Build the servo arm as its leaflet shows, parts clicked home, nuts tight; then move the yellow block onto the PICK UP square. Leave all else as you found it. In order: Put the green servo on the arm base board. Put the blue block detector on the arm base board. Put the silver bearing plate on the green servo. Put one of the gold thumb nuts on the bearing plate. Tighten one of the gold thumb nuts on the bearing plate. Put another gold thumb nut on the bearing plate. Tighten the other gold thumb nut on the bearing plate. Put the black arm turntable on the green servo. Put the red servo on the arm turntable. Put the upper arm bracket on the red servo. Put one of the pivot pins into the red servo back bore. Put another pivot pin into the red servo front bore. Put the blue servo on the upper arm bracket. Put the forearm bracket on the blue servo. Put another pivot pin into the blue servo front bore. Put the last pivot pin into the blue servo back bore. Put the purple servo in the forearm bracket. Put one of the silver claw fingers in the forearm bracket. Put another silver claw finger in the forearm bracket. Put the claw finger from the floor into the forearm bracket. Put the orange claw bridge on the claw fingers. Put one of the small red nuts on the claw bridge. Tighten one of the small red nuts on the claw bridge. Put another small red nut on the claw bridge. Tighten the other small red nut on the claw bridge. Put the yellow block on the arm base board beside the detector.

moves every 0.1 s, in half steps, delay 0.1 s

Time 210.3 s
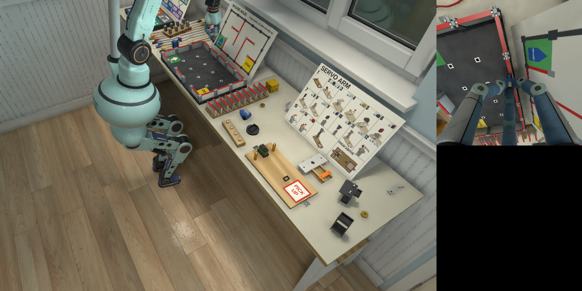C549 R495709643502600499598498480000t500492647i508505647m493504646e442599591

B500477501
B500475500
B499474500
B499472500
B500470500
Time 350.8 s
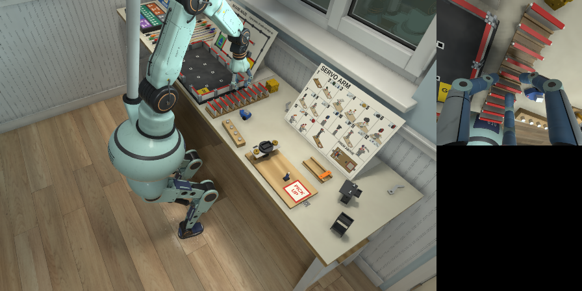C549 R527717550509600498545494411041t500471646i525514647m475514647e476595506

B503538500
B502538500
B502536501
B503536501
B503534500
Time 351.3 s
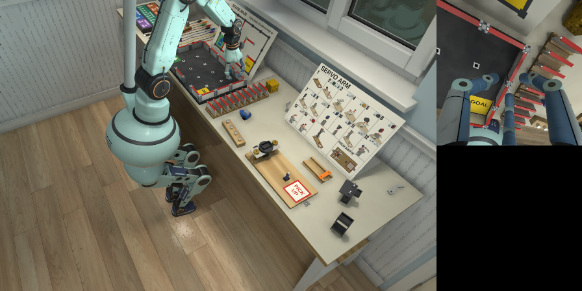C549 R520717570509600498545494411041t500471646i525514647m475514647e468595526

B503533500
B502531500
B502529500
B502527500
B502525501
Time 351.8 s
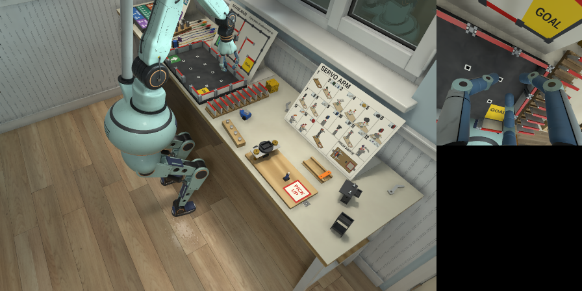C549 R514717585509600498545494411041t500471646i525514647m475514647e462595543

B502523501
B502521500
B501519500
B501516500
B501513500
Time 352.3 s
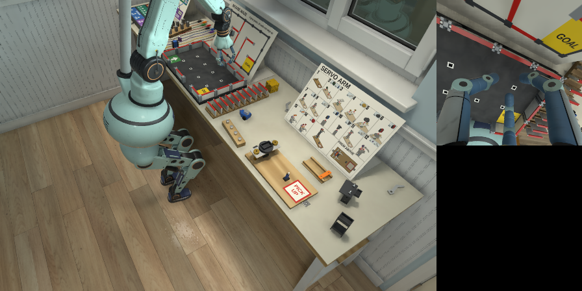C549 R509717599509600498545494411041t500471646i525514647m475514647e458595554

B501510500
B501508500
B500506500
hold
hold
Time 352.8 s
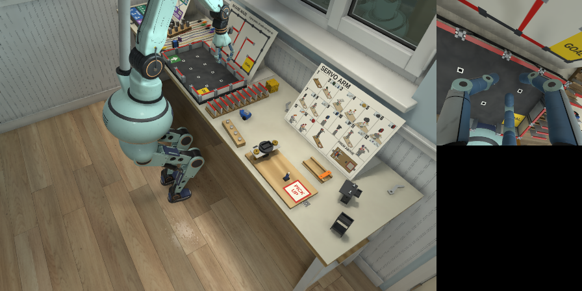C549 R508717603509600498545494411041t500471646i525514647m475514647e456595559

hold
hold
hold
R494494522496486501500
R485490545492468502500
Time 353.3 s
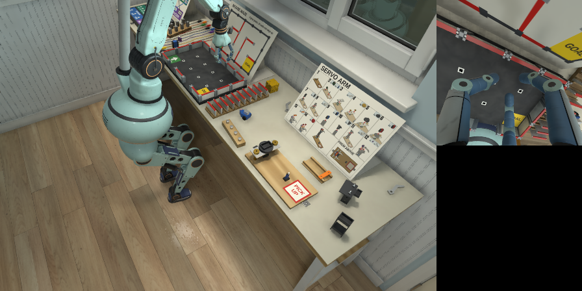C549 R507717604509600498545494411041t500471646i525514647m475514647e456595559

R476484571490452503500
R471480584488442501500
R467480592485438500500
R467480594484438500500
R468478596483438498500
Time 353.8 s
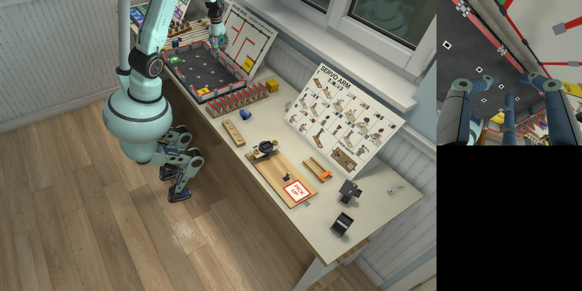C549 R501712622511599492580487441041t500471646i525514647m475514647e456598568

R467480594484440494500
R467482594483442492500
R470482595483446492500
R475486598485450490500
R477490597486452485500
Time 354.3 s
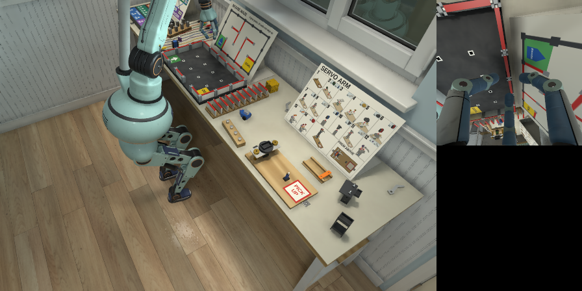C549 R492707648523596484597476495041t500471646i525514647m475514647e454606585

R481494598485456483500
R486500601487462483500
R496508601490468484500
R507518595493474483500
R526530588499486488500
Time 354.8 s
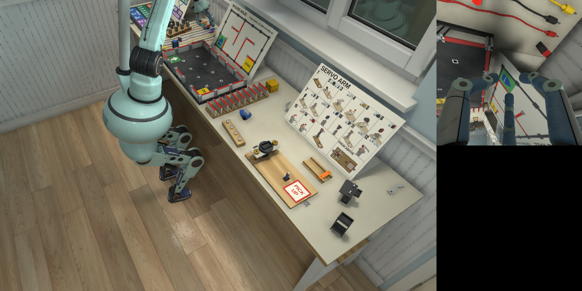C549 R488705676542589484587465536041t500471646i525514647m475514647e448620604

R542540578503496495500
R562548560509508504500
R576548542516518512500
R573538526522520521500
R562528514523520523500
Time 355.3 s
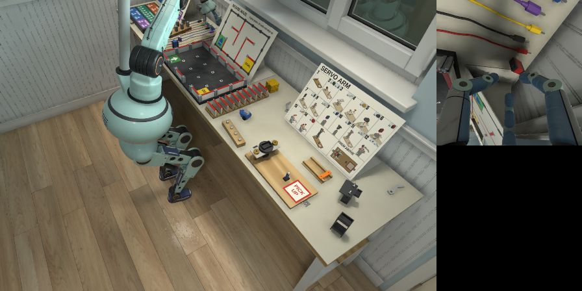C549 R498715694545588486585462537041t500471646i525514647m475514647e452646619

R542522503517514516500
R522524498508506508500
R510516497
hold
hold
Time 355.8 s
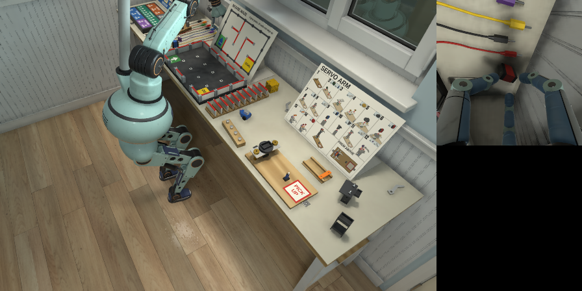C549 R509723696530595494594472521041t500471646i525514647m475514647e460654619

hold
hold
R503512495
R508526490501502502500
R508534490
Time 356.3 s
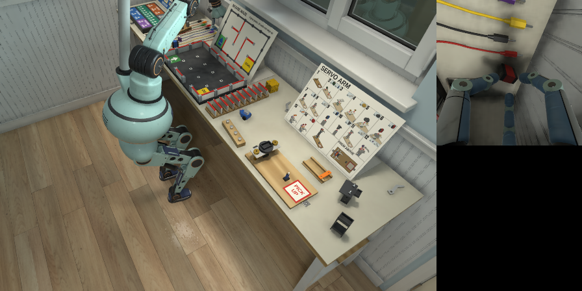C549 R509724695530595494594472521041t500471646i525514647m475514647e460653619

R505536495
R501528498
R500520500
R500510500
hold
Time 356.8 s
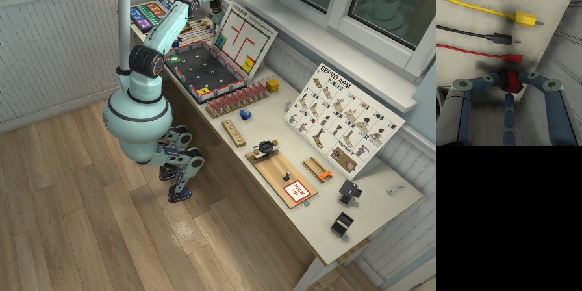C549 R510732694529595494594472520041t500471646i525514647m475514647e462654618

hold
Rt500505501i494497500m506497500
Rt500511501i489494500m511494500
Rt500511501i489494500m511494500
Rt500506499i495497499m505497499
Ri498499499
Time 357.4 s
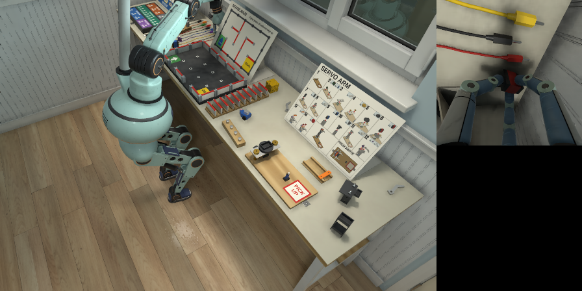C549 R510732694529595494594472520024t500480648i517510648m483510648e462655618

Rt500507496i492495495m508495495
Rt500512495i486492492m514492492
Rt500514494i482490490m518490490
hold
hold
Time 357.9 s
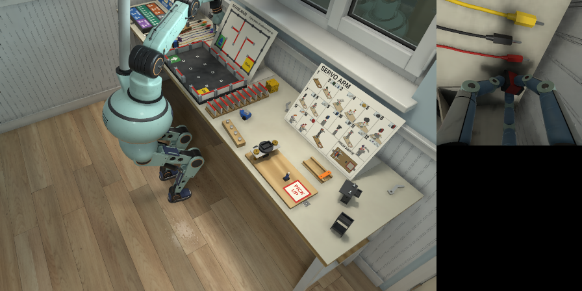C549 R510732694529595494594472520020t500482646i516509646m484509646e462655618

hold
hold
R498482501
R490462503500502500500
R471450506502506501500
R450448507503510505500
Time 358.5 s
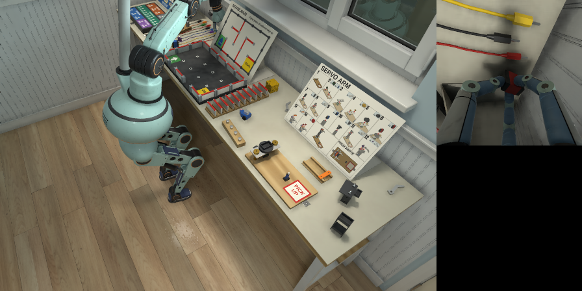C549 R510728694529595494594473520019t500483646i515509646m485509646e461653618

R436438503503512510500
R430428494502512514500
R438420477503506518500
R450420460502500522500
R472426435503494526500m517492491
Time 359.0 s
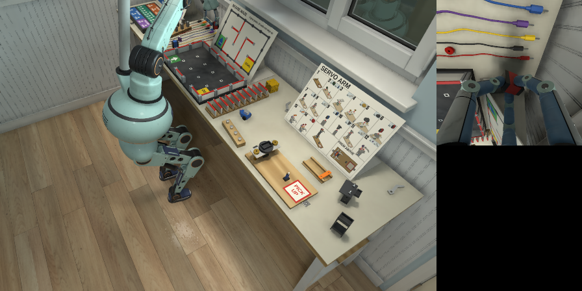C549 R495712694521598494597480511019t500483646i515509646m485509646e456638614

R495436419503492528500
R511448404505494526500i482492490
R522464399508498521500
R528478397507506517500
R530490397506512515500
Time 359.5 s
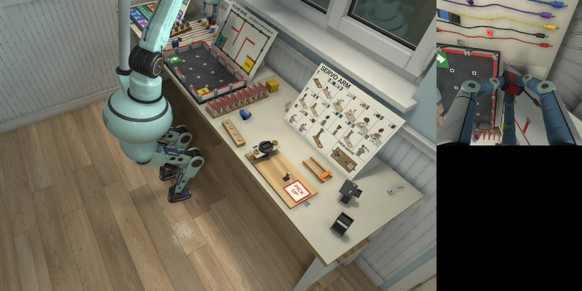C549 R492695671498600500599502515019t500483646i515509646m485509646e459614593

R532500396505522511500
R534506396504532507500
R532512398501540502500
R533518400498550501500t500510495m518493491
R532522404496562499500
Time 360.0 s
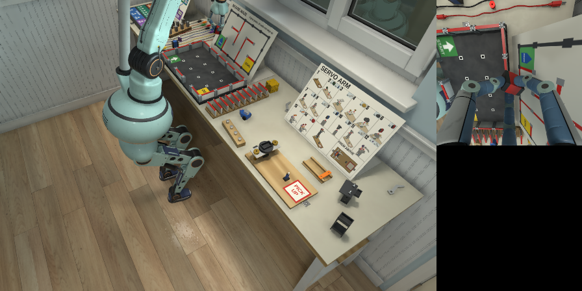C549 R500695643491599507599510491019t500483646i515509646m485509646e460601572

R532526411491570498500
R529526422489574497500
R527526433491574496500
R526524443491574496500
R525520454490570494500
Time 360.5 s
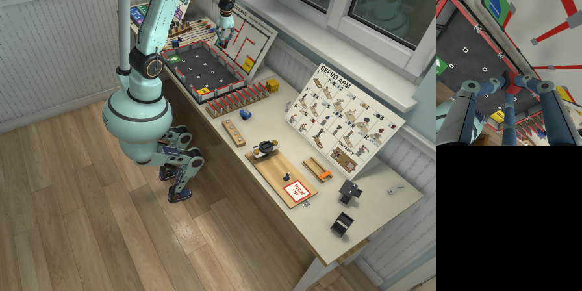C549 R509702620496600505573506432019t500483645i515509646m485509646e458597562

R518516468490556494500
R513512480495540495500
R508506490498520499500t500510496i481492490
hold
hold
